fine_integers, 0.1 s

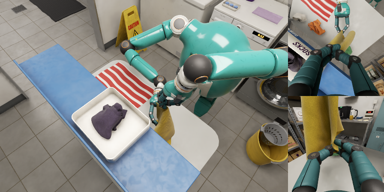R 515 31 997, 78 62 -12, 62 -78 1, 0, tips 0 -5 145, 12 2 146, -12 0 146. L 534 67 1239, 6 -24 -97, -55 80 -23, 0, tips 0 -6 142, 12 3 143, -12 -1 147. Base. Camera 845 239 1809, -41 -37 -83, -70 72 2
51535,3143,99710,-19530,-6850,-17409,0,0,-452,14502,1152,244,14605,-1151,-35,14612,53419,6659,123872,8991,-29692,3921,0,0,-550,14185,1151,317,14290,-1151,-86,14653,0,0,0

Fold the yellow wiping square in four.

51532,3143,99689,-19535,-6851,-17408,0,0,2596,12346,1151,-2164,13130,-1152,-2459,13081,53400,6676,123910,9008,-29682,3925,22,0,-2812,12481,1152,1955,13273,-1151,2293,13094,16,-8,-1
